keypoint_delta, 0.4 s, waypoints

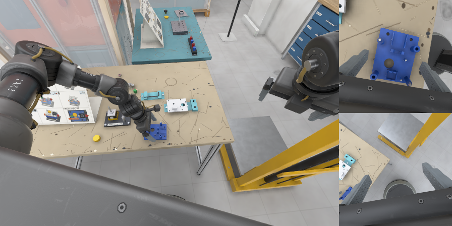R 307 314 242, 31 91 28, 80 -8 -60, 110. L -81 680 374, 37 93 0, 1 -1 -100, 110. Base. Head 14 55. Camera 1575, 0 82 57, 100 0 0

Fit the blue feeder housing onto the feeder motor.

R502500500497499499498501500 L500518499500500501500500501 B500500500 E503499
